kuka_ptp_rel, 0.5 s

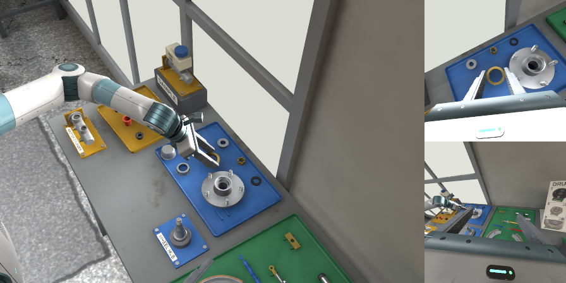R joints 23 52 34 140 -94 94 37, 486 -371 351, 79 44 -43, 30 -89 -35, 128. L joints 69 35 -75 104 -133 73 50, 726 120 56, 54 -18 -82, -31 -95 0, 53. Torso joints 696. Camera 301 -598 1130, 33 55 -77, 87 -50 1

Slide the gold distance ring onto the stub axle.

L: PTP_REL {A1 4.51, A2 -2.63, A3 2.02, A4 10.01, A5 4.20, A6 8.84, A7 4.21}
L: GRIP(42.6)
